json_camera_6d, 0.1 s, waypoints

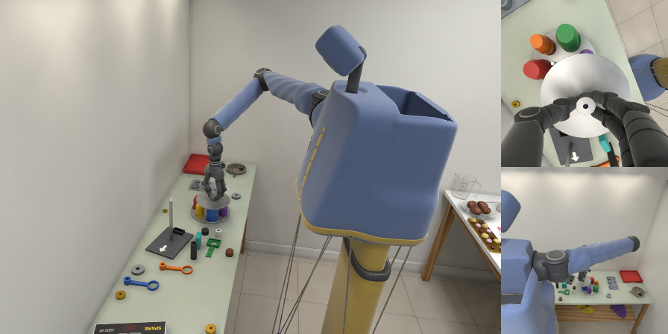R -192 144 1932, -8 89 46, 80 33 -50, 20, tips 0 -22 176, 15 18 178, -15 21 178. Base. Camera 1979, 8 -89 -46
{"arm": {"position": [-0.192, 0.144, 1.932], "rotation": [0.590, -0.328, 0.738, 0.803, 0.329, -0.496], "gripper": 0.020, "thumb": [0.000, -0.022, 0.176], "index": [0.015, 0.018, 0.178], "middle": [-0.015, 0.021, 0.178]}, "base": [0.000, 0.000, 0.000]}

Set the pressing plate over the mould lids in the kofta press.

{"arm": {"position": [-0.195, 0.136, 1.948], "rotation": [0.590, -0.326, 0.738, 0.803, 0.330, -0.496], "gripper": 0.005, "thumb": [0.000, 0.002, 0.165], "index": [0.015, 0.001, 0.170], "middle": [-0.015, 0.000, 0.169]}, "base": [0.000, 0.001, 0.000]}
